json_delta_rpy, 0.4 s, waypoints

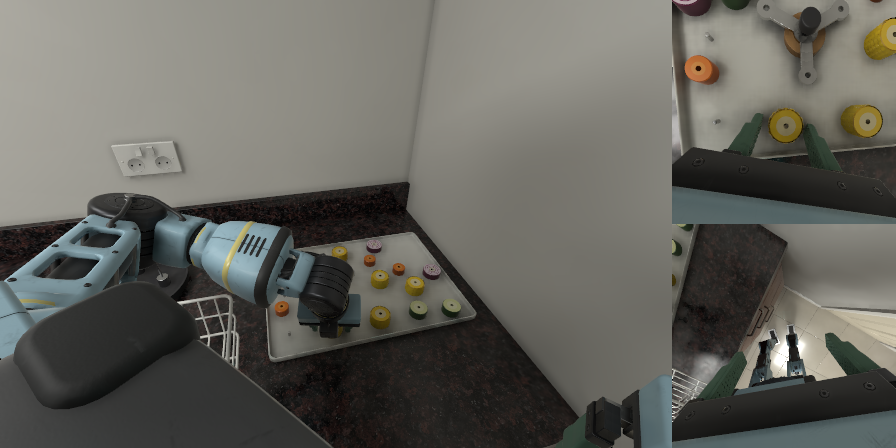R 268 -111 254, 12 0 -99, 0 -100 0, 110. L 400 288 26, 30 19 -93, 54 -84 0, 57. Base. Head 35 34. Camera 77 51 554, 68 47 -56, 57 -82 0

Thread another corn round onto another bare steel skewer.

{"right": {"position": {"x": -0.2, "y": 0.0, "z": 0.1}}, "left": {"position": {"x": -1.0, "y": 0.5, "z": -3.3}, "rotation": {"roll": -0.3, "pitch": 0.4, "yaw": 0.0}, "grip": 0.16}, "base": {"forward": 0.0, "left": -0.1, "turn_left": 0.0}, "head": {"pan": -0.1, "tilt": 0.0}}
